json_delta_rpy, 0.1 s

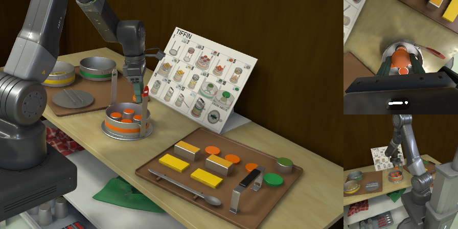R 524 31 892, 12 -14 -98, -75 -66 0, 49. Base. Camera -431 -1011 1552, 65 60 -46, 71 -69 10

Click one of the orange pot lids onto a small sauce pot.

{"arm": {"position": {"x": -1.1, "y": 0.6, "z": -12.0}, "rotation": {"roll": -0.8, "pitch": -1.1, "yaw": 0.5}, "grip": 0.32}}
